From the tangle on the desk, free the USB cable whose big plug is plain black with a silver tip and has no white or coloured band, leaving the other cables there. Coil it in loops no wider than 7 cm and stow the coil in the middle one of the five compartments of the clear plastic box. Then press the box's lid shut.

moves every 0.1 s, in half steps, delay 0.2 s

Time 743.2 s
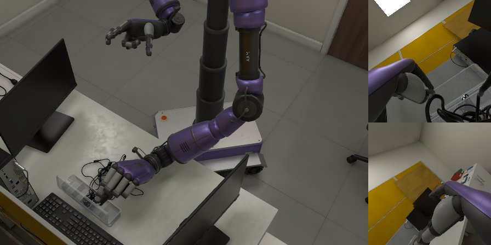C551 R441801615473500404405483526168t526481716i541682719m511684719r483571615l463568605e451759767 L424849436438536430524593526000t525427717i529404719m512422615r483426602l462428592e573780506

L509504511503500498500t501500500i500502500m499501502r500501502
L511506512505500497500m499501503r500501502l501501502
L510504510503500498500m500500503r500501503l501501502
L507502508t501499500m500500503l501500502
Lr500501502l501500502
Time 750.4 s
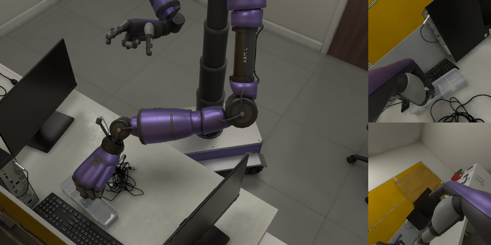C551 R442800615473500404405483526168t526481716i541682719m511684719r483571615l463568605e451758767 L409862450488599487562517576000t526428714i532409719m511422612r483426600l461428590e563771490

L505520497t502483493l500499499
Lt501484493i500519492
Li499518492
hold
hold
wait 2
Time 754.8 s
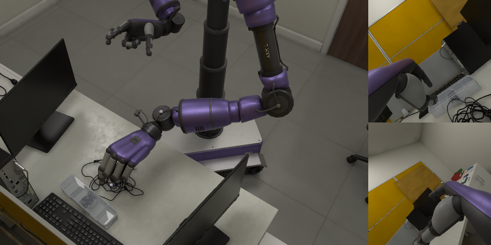C551 R442801615473500404405483526168t526481716i541682719m511684719r483571615l463568605e451759767 L431843457457577453552564557018t526449717i527386720m510424630r483430616l463432605e601774508

L502500499500498500500
hold
Li501500500m499500500
L509488500502502499500
L517470502503504498500m499500500
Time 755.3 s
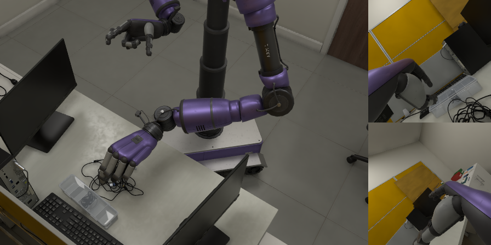C551 R442801615473500404405483526168t526481716i541682719m511684719r483571615l463568605e451759767 L431843457457576452551564557017t526449717i529386720m509424630r483430616l463432605e601774509

L532452500503506496500m498500500
L547440501504510495500e532452443
L558434497506514494500
L569438496507518492500i500499500m499500500
L575444495505520493500m498500500
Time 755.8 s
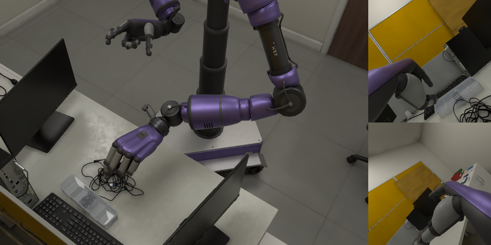C551 R441800615474500404405483526168t526481716i541682719m511684719r483571615l463568605e451758767 L440831457457580458557560556017t526449717i530387720m508424630r483430616l463432605e614762497

L575446495505520493500i501499500e557412445
L572448494505518493500i501499500m498500500e557434479
L568452494504516495500i501499500m498500499e550442488
L562456495503514496500m498501499e540448489
L546468497503510496500i500498500m497501499e521466493
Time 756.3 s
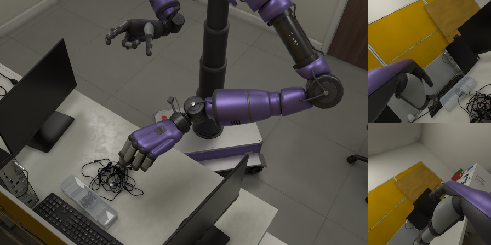C551 R441801615474500404405483526168t526481716i541682719m511684719r483571615l463568605e451759767 L459817457456585472571552547017t526449717i533387720m506423631r483430616l463432605e636736487

L530478497501506497500i501498500e502482487
L515490498m497500500e485498481
Le475508480
Li499499500
hold
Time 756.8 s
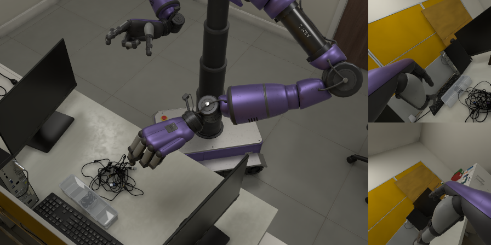C551 R441801615473500404405483526168t526481716i541682719m511684719r483571615l463568605e451759767 L465812457457587476575550543017t526449717i536387720m503424630r483430616l463432605e643728488

hold
hold
L504500500
L505500502
hold
hold
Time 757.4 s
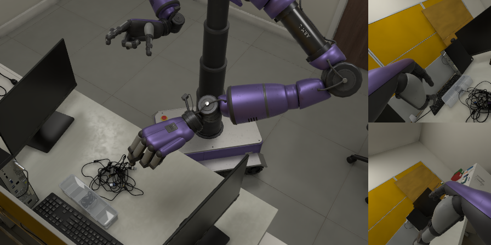C551 R441801615473500404405483526168t526481716i541682719m511684719r483571615l463568605e451758767 L466812457457587475575550543017t526449717i536387720m503424630r483430616l463432605e643729489

hold
hold
Li499500500
L503498501
hold
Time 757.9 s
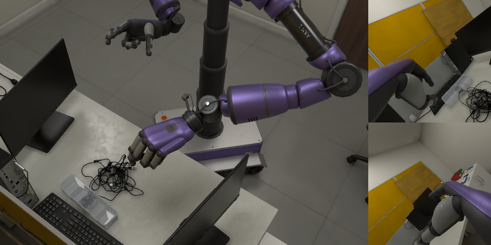C551 R441801615473500404405483526168t526481716i541682719m511684719r483571615l463568605e451758767 L466812457457587475575550543017t526449717i536387720m503424630r483430616l463432605e643729489

hold
hold
hold
hold
hold
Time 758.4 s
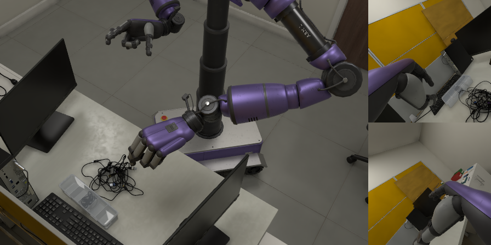C551 R441801615473500404405483526168t526481716i541682719m511684719r483571615l463568605e451758767 L466812457457587475575550543017t526449717i536388720m503424630r483430616l463432605e643729489

done
